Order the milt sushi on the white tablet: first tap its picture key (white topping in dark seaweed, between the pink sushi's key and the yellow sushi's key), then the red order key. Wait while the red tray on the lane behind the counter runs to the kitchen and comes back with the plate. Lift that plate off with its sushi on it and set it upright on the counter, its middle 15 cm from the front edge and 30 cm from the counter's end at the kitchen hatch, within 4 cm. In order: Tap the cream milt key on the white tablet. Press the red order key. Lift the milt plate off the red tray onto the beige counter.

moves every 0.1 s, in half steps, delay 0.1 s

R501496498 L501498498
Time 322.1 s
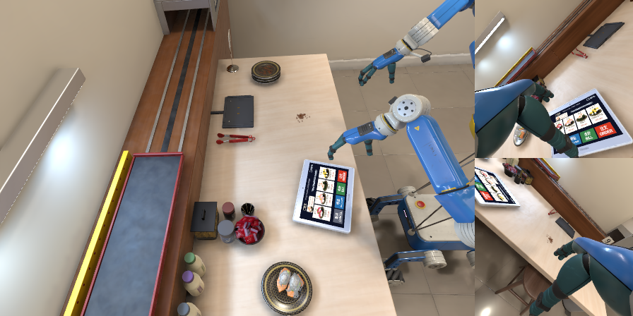C552 R623697492500600500400500503096t515488623i521606624m504606625e715638541 L571686393500600500600500497096t515512623i521394624m504394625e627668320

Lt507496501i500497499m500499500
Lt537473501i501491496m500491499
Lt557443487i503475486m500478495
Lt550418466i505470479m500461483
Lt510413453i504473478m500465479
Lt485439464i503484485
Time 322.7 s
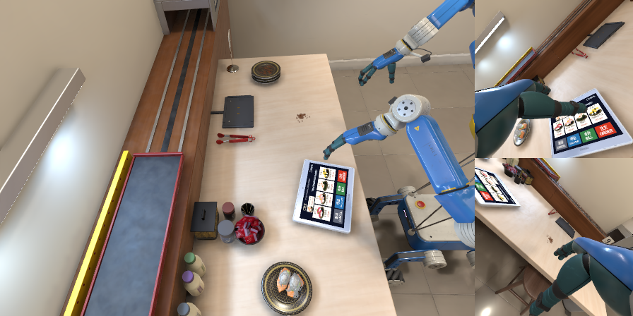C552 R623697492500600500400500503096t515488623i521606624m504606625e715638541 L571686393500600500600500497074t574460612i524373613m504369620e627668320

Li501494494m500491491
Lt491491495i499500500m500499499
Lt496505505i493526520m500521515
Lt492520511i491559528m500575519
Lt481534510i493579520m501601484
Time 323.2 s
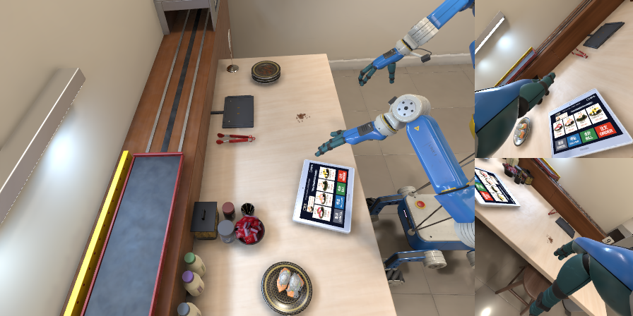C552 R623697492500600500400500503096t515488623i521606624m504606625e715638541 L571686393500600500600500497026t560401579i524366607m504353608e627668320

Lt470543500i497562506m502579455
Lt473535494m502534455
Lt482522493i500510498
Lt492510498i500503499m501501494
Lt497503499i500503499m500500498
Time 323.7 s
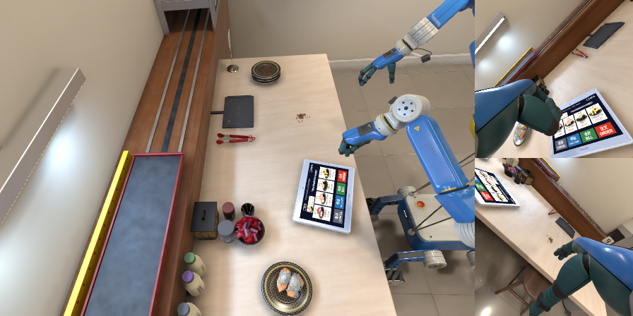C552 R623697492500600500400500503096t515488623i521606624m504606625e715638541 L571686393500600500600500497000t527451583i516445627m506456577e627668320

L499506498501502504500t497503498i501506498
L496524499502504508500
L487548497502508514500i501504499
L479572497503514520500t499501500i500501500
L476586496504516522500
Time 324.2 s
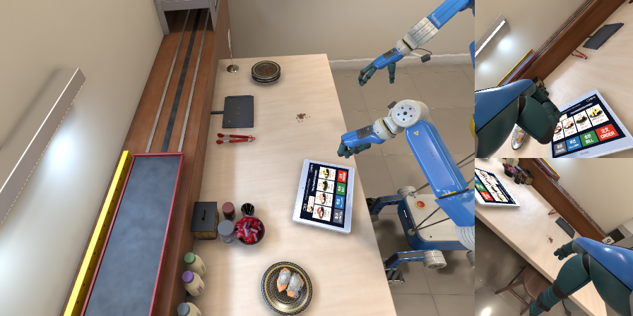C552 R623697492500600500400500503096t515488623i521606624m504606625e715638541 L569690393495600501600505495000t521455580i517452624m506456575e628672319

L477590498504516524500
L479588497504514522500
L483584496503512518500
R502498499 L487576497503508512500e526538487
L493566498502506508500
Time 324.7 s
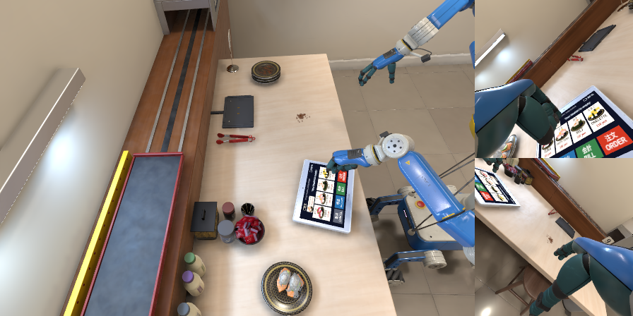C552 R623697492500600500400500503096t515488623i521606624m504606625e715638541 L563712393478598504596522483000t521456580i517452625m506456575e636685313

L498552499502504506500
L501538498
L502522499
hold
hold
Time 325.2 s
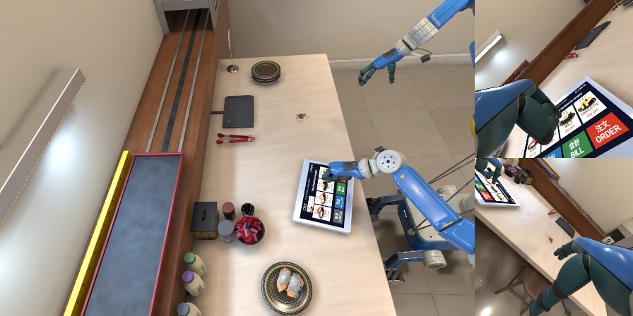C552 R623697492500600500400500503096t515488623i521606624m504606625e715638541 L562724393475597506594526480000t521456580i517452625m506456575e640691312

hold
hold
hold
L501494498
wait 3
L499514496
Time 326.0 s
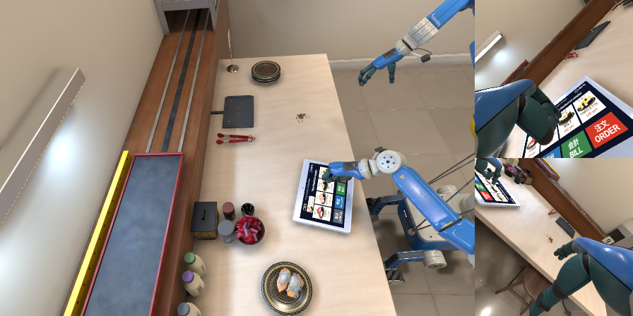C552 R623697492500600500400500503096t515488623i521606624m504606625e715638541 L562724393475597506594526480000t521456580i517452625m506456575e640691312

L497530495
L498534494
L499524498500500500500
L501514498
hold
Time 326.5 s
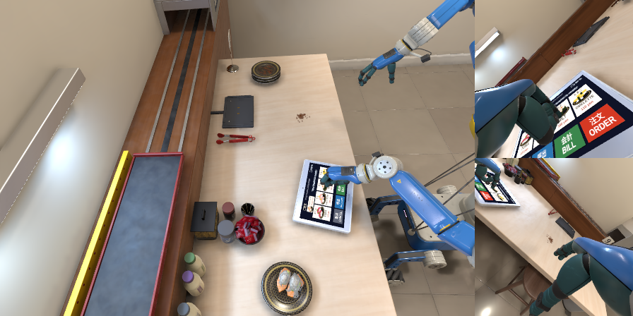C552 R623697492500600500400500503096t515488623i521606624m504606625e715638541 L561730392475597505595526480000t521456580i517452625m506456575e641693313

L501494498
L501484498
L506474500
L514468505
L531472515e494490500
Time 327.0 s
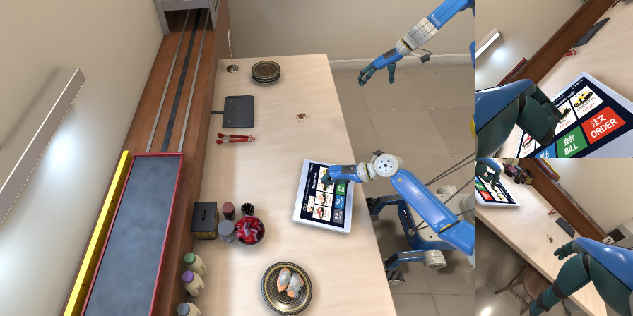C552 R623698492500600500400500503096t515488623i521606624m504606625e715638541 L561728392475597505595526480000t521456580i517452625m506456575e641693313

L548476525
L562486533
L567494536
L559506530
L542512520
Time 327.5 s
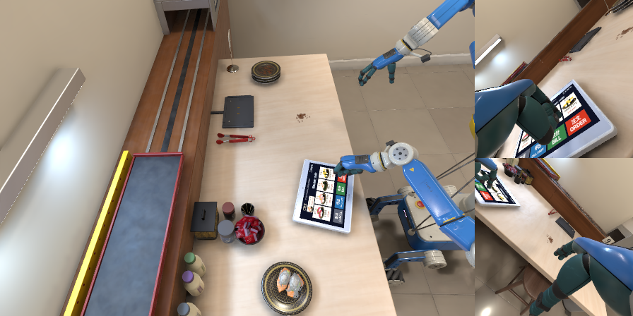C552 R623697492500600500400500503096t515488623i521606624m504606625e715638541 L574724399475597506595526480000t521456580i517452625m506456575e641694314

L523510510
hold
hold
hold
L499508498
L499518498
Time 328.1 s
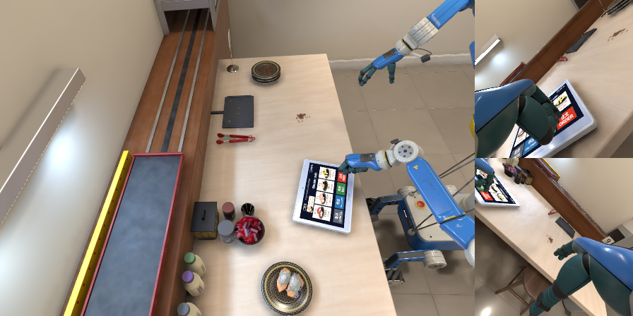C552 R623697492500600500400500503096t515488623i521606624m504606625e715638541 L578726402475597505595526480000t521456580i517452625m506456575e642696315

L501522498
L501518498
L501512498
hold
L502496499
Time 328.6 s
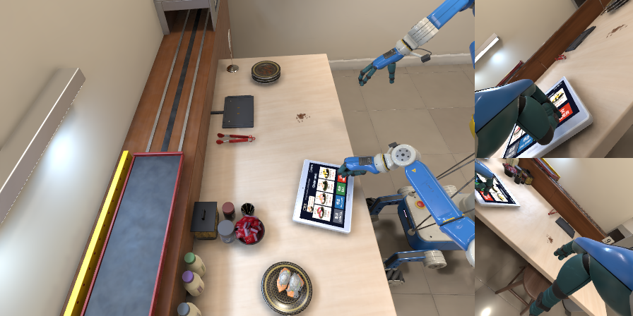C552 R623697492500600500400500503096t515488623i521606624m504606625e715638541 L578730401475597506594526480000t521456580i517452625m506456575e643698315

L502484499
L502468499e488482501
L501452498e484476500
L506430498e479468499
L510412497e477464500
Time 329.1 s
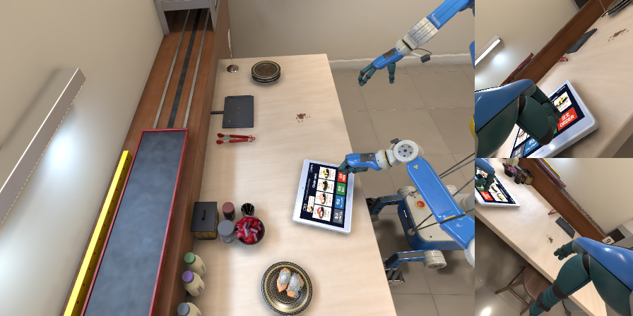C552 R623698492500600500400500503096t515488623i521606624m504606625e715638541 L578724402475597505595526480000t521456580i517452625m506456575e641696315

L518394497e474456503
L524386498e472452505
L534384497e471450508
L539390498e472450511
L536408497
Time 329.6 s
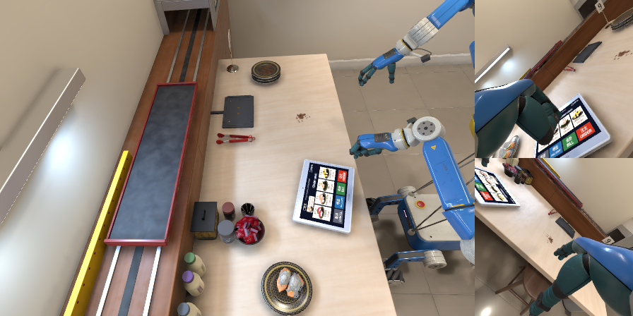C552 R623697492500600500400500503096t515488623i521606624m504606625e715638541 L582701402475597506594526480000t521456580i517452625m506456575e635686315

L526430497
L516462498
hold
L504496499
hold
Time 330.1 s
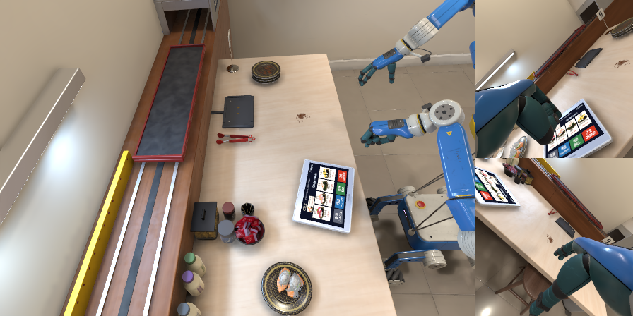C552 R623697492500600500400500503096t515488623i521606624m504606625e715638541 L588687401475597506595526480000t521456580i517452625m506456575e632679317

hold
L501498498
hold
hold
hold
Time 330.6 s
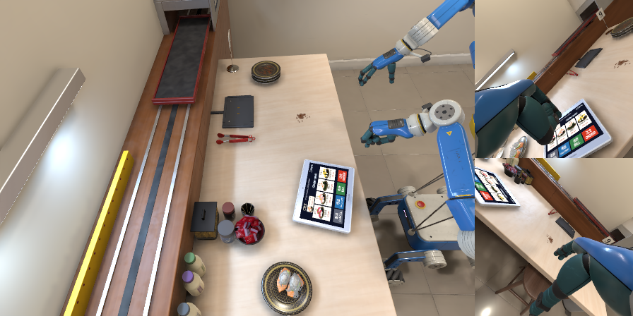C552 R623697492500600500400500503096t515488623i521606624m504606625e715638541 L588687401475597505595526480000t521456580i517452625m506456575e632679317

hold
Lt500500505i499494502
Lt499504522i498477504
Lt497524540i498457502
Lt495548537i499457500
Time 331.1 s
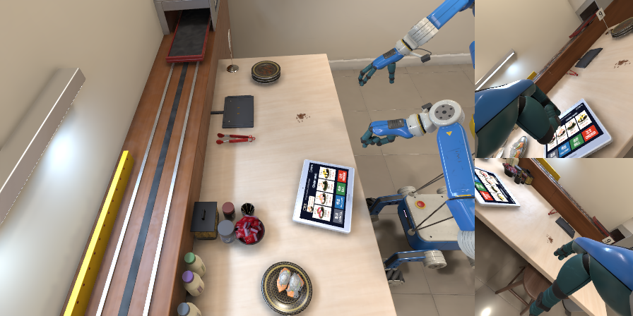C552 R623697492500600500400500503096t515488623i521606624m504606625e715638541 L588687401475597505595526480000t521456588i516445626m506456575e632679317

Lt496551520i500463495
Lt498532504i500477495
Lt499513498
Lt499505498i500494498
hold
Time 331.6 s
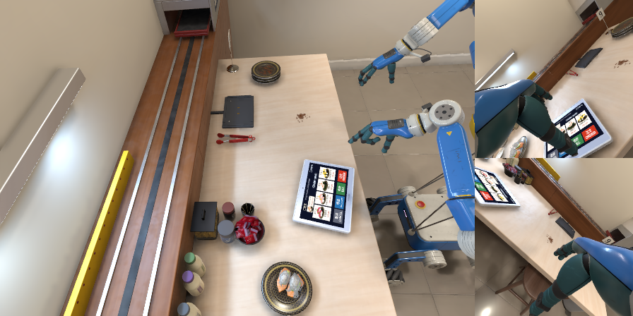C552 R623697492500600500400500503096t515488623i521606624m504606625e715638541 L588687401475597505595526480068t516509624i515395624m506456575e632679317

hold
Rm500498500 Lt500501500
Ri498500500m500481499
Ri496500500m500456485
Ri495500500m501445462
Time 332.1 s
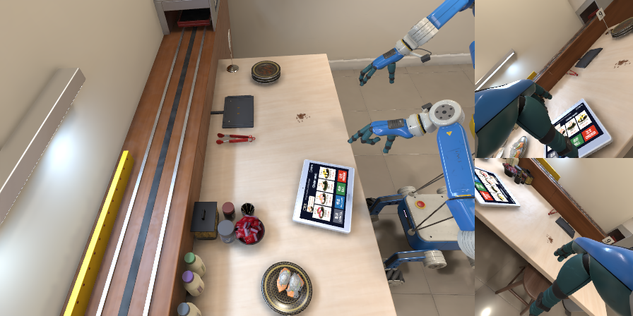C552 R623697492500600500400500503096t515488623i520606624m504594625e715638541 L588687401475597505595526480072t515512623i515395624m506456575e632679317

Rm502459456
Ri498500500m502482469
Rm501496487
Rm500499494
Rm500500495
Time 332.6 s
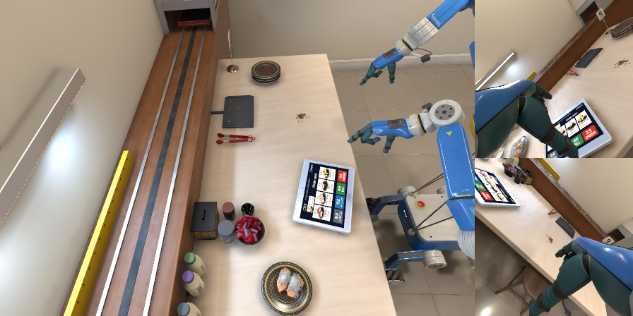C552 R623697492500600500400500503071t515488623i516605624m506544578e715638541 L588687401475597505595526480072t515512623i515395624m506456575e632679317

Rm500500497
hold
Re499510502
Re497524505
Re498534507
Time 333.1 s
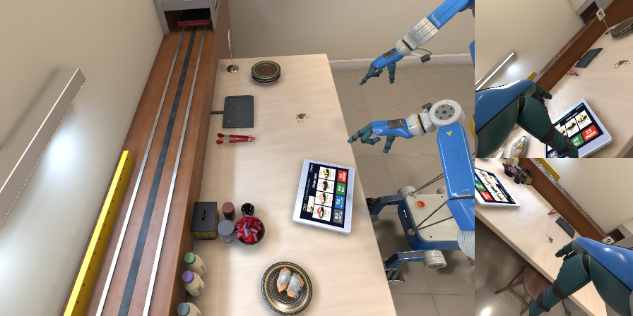C552 R623697492500600500400500503071t515488623i516605624m506543575e715639541 L588687401475597505595526480072t515512623i515395624m506456575e632679317

Re496540507
Re496544507
Re493546506
Re495548505
Re493556504 Le500502500
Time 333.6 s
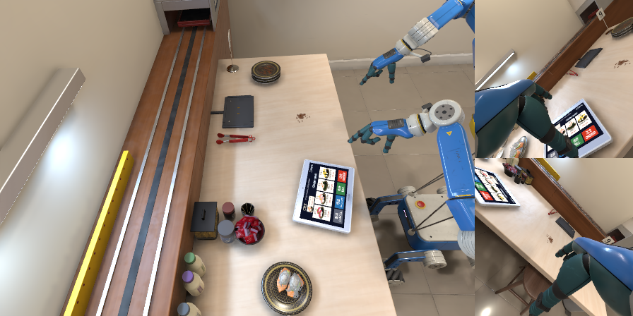C552 R623697492500600500400500503071t515488623i516605624m506543575e714649543 L588687401475597505595526480072t515512623i515395624m506456575e632679317

Re490564501
Re487570499
Re484578496
R497494495498500501500t500505501i500496501e480568495 L499496498502498499500t500494502i500505502
R484490486494502502500e470536497 L490492494506496500500
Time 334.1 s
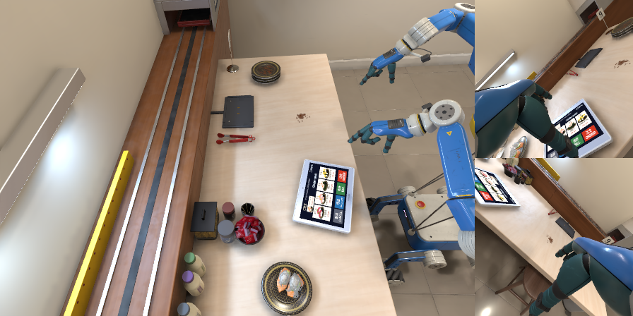C552 R623697492500600500400500503071t515488623i516605624m506543575e712665543 L588687401475597505595526480071t515512623i515395624m506456575e632679317

R464482474488506503500t500505501i500496501 L480486489514494498500
R446474460481510505500 L469482483522490496500t500498500
R432466452473512509500e427498498 L460480481528488497500i500501500
R422464448471512509500e415520491 L456476480531486498500
R418464445470512510500e409534482 L453476479532486496500
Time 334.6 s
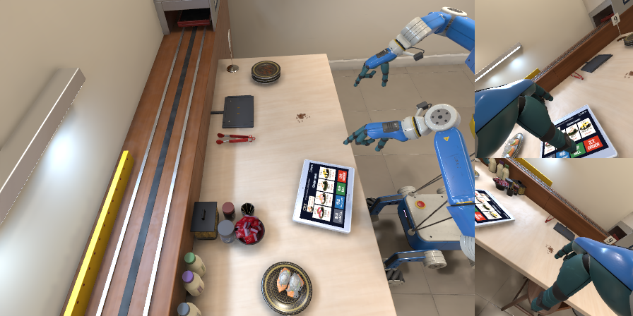C552 R611693484496599485400497509063t515494624i516600625m506543575e700668542 L581684399476595518596526491062t515506624i515400626m506456575e633681315

R417462443470512510500 L454474481532486496500
R418462441468514510500 L454476481532486498500
R418464441468514510500 L456476480532486498500
R419464442470514510500 L455476479534486497500
R417464443470512510500 L455476479534486495500
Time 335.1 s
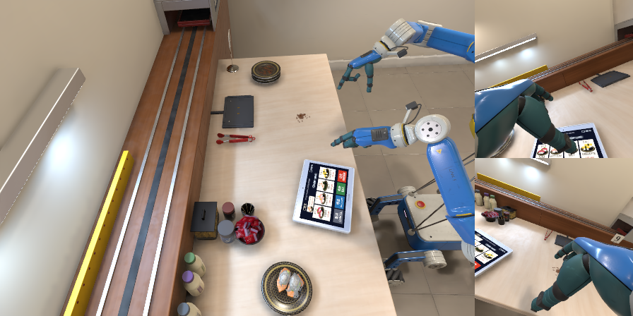C552 R593685470488592463402495520063t515494624i516600625m506543575e679676536 L570679396475589538597524507063t515506624i515400625m506456575e636685313

R419464442470512510500 L453476479534486495500
R418466441468514510500 L454476481532486498500
R419466442468514510500 L454478481532486498500
R419466442470514510500 L456476480532486498500
R419464442470514510500 L456476482532486496500
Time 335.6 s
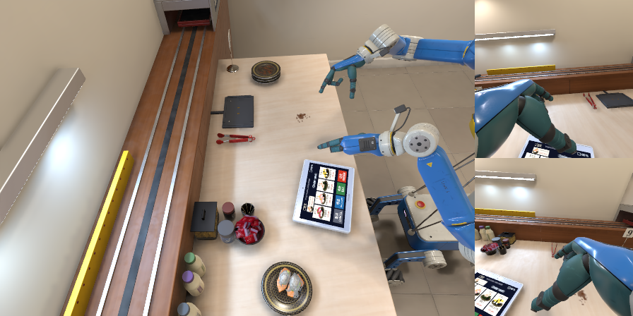C552 R570676454476577441406495533063t515494624i516600625m506543575e660683524 L557673392472575560596515526063t515506624i515400625m506456575e637689315

R418464441470514510500 L457478484532486496500e497508513
R423468443470512510500 L459480484530486496500e497506511
R431470450473512509500 L463480485529486499500
R444476459477510508500 L470482487524490498500
R457480470483508506500 L477486491518492499500
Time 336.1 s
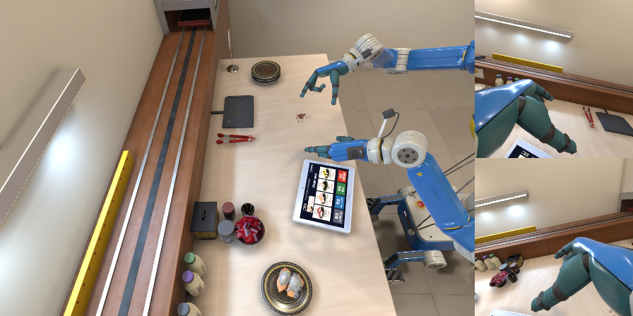C552 R552669441465561428409499542063t515494624i516600625m506543575e646687509 L547668389467560573593505538063t515506624i515400625m506456575e637691318

R472486480489506505500 L486490493512494499500
hold
L499494498
hold
hold
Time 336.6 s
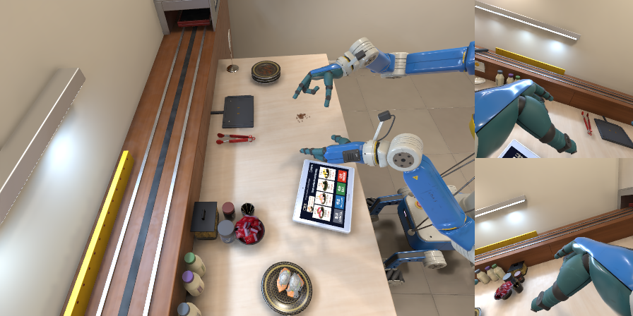C552 R545666436461553425411500546063t515494624i516600625m506543575e642688503 L544666387465553577591500542063t515506624i515400625m506456575e636692320

hold
hold
R502496499
R504494501 L504496501
hold
hold
R502496499
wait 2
B504501501
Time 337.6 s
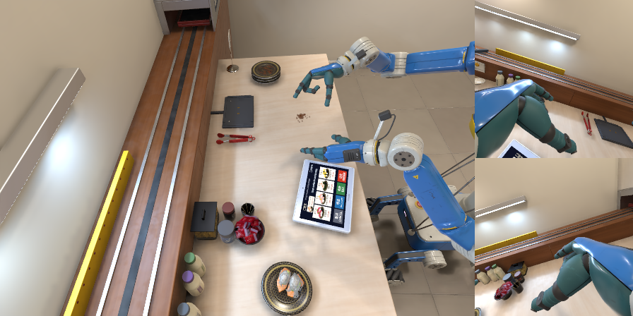C552 R545666437461553425411500546063t515494624i516600625m506543575e642687503 L544666387465553577591500542063t515506624i515400625m506456575e636692320

B512504502
B522507504
B531511506
B540514507
B548516509
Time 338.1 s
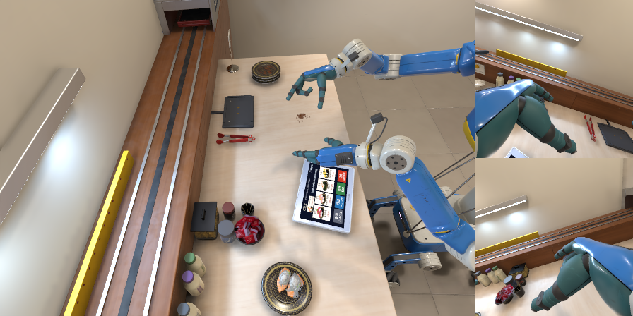C552 R537665433461553424411500545063t515494624i516600625m506543575e632687500 L536666383464553576590500543063t515506624i515400625m506456575e629692316

B554518510
B559520511
B563521512
B565522512
L502498499 B566523512
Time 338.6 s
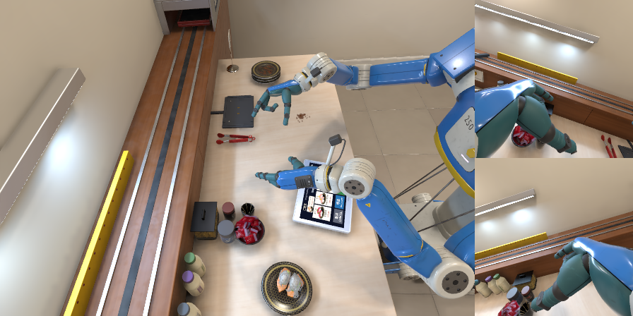C552 R506666416464553423409500542063t515494624i516600625m506543575e599687487 L507666366461553575589500546063t515506624i515400625m506456575e603692303

B564522512
B560520512
B556519511
B550517509
B544515508
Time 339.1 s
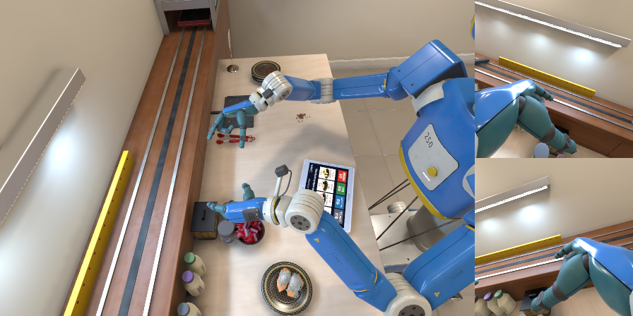C552 R472666395468553422407500538063t515494624i516600625m506543575e563687471 L475667346458553573587500550063t515506624i515400625m506456575e574692287

B535512507
B526509505
B516505503
hold
hold
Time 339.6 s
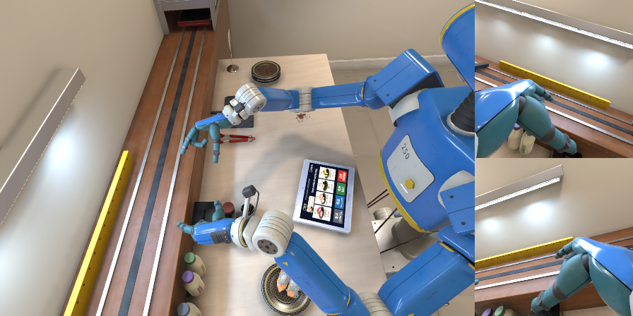C552 R456666384470554421407500536063t515494624i516600625m506543575e544687462 L460667335456553573586500552063t515506624i515400625m506456575e559692278

hold
hold
hold
hold
hold
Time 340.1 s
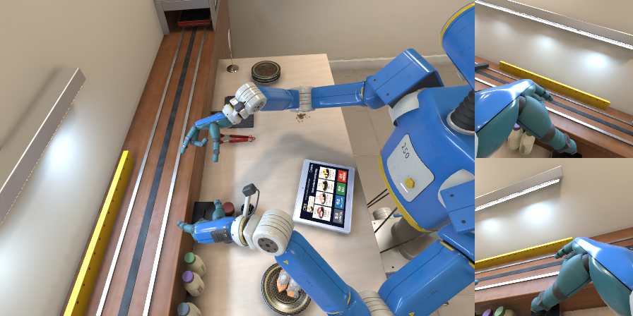C552 R456666384470553421407500536063t515494624i516600625m506543575e544687462 L460666335456553572585500552063t515506624i515400625m506456575e559692279

hold
hold
hold
Lm499507498
hold
Lm500506499
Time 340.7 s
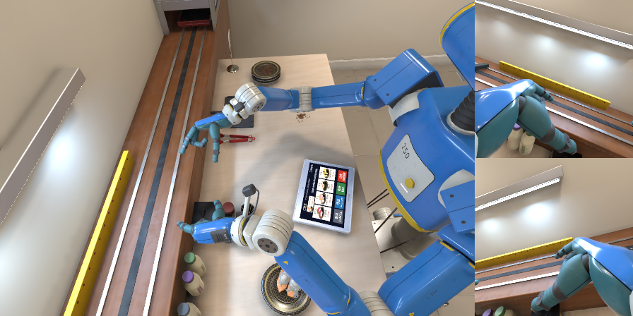C552 R456666384470553421407500536063t515494624i516600625m506543575e544687462 L460666335456553572585500552061t515506624i515400625m506460574e559692279

Lm500504502
hold
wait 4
Rm500493498
hold
Rm500494499
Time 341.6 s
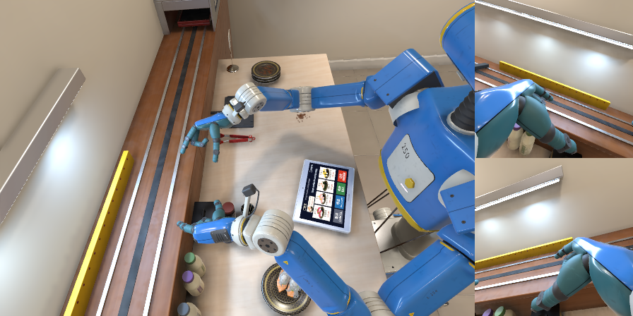C552 R456666384470553421407500536061t515494624i516600625m506540574e544687462 L460666335456553572585500552058t515506624i515400625m506466576e559692279

Rm500496502
hold
hold
hold
hold
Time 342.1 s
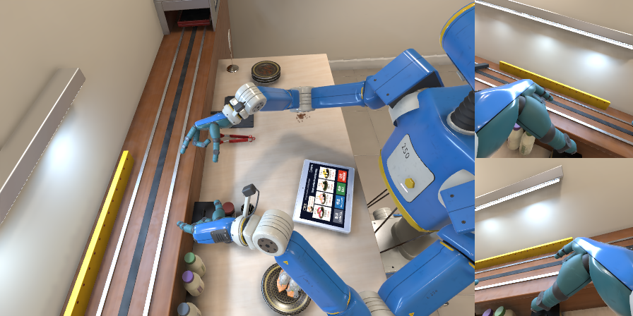C552 R456666384470553421407500536058t515494624i516600625m506534575e544687462 L460666335456553572585500552058t515506624i515400625m506466576e559692279

hold
hold
hold
hold
hold
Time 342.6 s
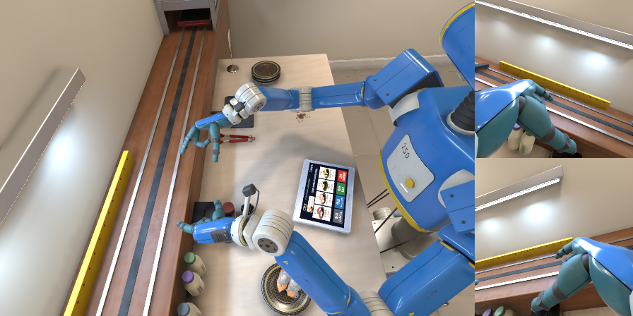C552 R456666384470553421407500536058t515494624i516600625m506534576e544687462 L460666335456553572585500552058t515506624i515400625m506466576e559692279

hold
hold
hold
hold
hold
